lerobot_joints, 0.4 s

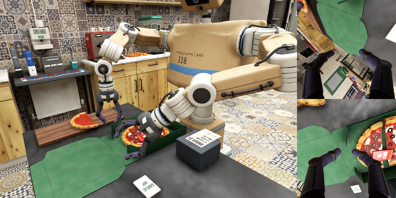R joints 102 -6 -123 52 -68 30 -9, 488 -112 94, 0 0 -100, -93 36 0, 26, tips 0 -21 146, 0 21 147. L joints 85 38 -102 93 -24 -9 60, 552 118 118, 52 -57 -64, 0 75 -66, 60, tips 0 38 146, 0 -38 147. Torso joints 547. Base. Camera 784 592 465, -55 -76 -35, -80 59 -4
{"right_j1.pos": 101.9, "right_j2.pos": -6.0, "right_j3.pos": -123.5, "right_j4.pos": 51.6, "right_j5.pos": -68.3, "right_j6.pos": 29.5, "right_j7.pos": -8.9, "right_grip.pos": 20, "right_thumb_x.pos": 0.0, "right_thumb_y.pos": -21.3, "right_thumb_z.pos": 145.9, "right_index_x.pos": 0.0, "right_index_y.pos": 20.9, "right_index_z.pos": 146.8, "left_j1.pos": 84.8, "left_j2.pos": 38.1, "left_j3.pos": -101.9, "left_j4.pos": 92.9, "left_j5.pos": -23.9, "left_j6.pos": -9.1, "left_j7.pos": 59.9, "left_grip.pos": 48, "left_thumb_x.pos": 0.0, "left_thumb_y.pos": 38.3, "left_thumb_z.pos": 146.2, "left_index_x.pos": 0.0, "left_index_y.pos": -38.2, "left_index_z.pos": 146.8, "t1.pos": 547.4, "forward.pos": 0.0, "left.pos": 0.0, "turn_left.pos": 0.0}

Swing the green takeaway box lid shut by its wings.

{"right_j1.pos": 101.9, "right_j2.pos": -6.0, "right_j3.pos": -123.5, "right_j4.pos": 51.6, "right_j5.pos": -68.3, "right_j6.pos": 29.5, "right_j7.pos": -8.9, "right_grip.pos": 20, "right_thumb_x.pos": 0.0, "right_thumb_y.pos": -21.3, "right_thumb_z.pos": 145.3, "right_index_x.pos": 0.0, "right_index_y.pos": 21.1, "right_index_z.pos": 146.1, "left_j1.pos": 76.1, "left_j2.pos": 28.8, "left_j3.pos": -101.3, "left_j4.pos": 66.3, "left_j5.pos": -14.1, "left_j6.pos": 3.9, "left_j7.pos": 51.5, "left_grip.pos": 48, "left_thumb_x.pos": 0.0, "left_thumb_y.pos": 38.3, "left_thumb_z.pos": 146.2, "left_index_x.pos": 0.0, "left_index_y.pos": -38.6, "left_index_z.pos": 146.7, "t1.pos": 547.4, "forward.pos": 0.1, "left.pos": 0.1, "turn_left.pos": 0.0}
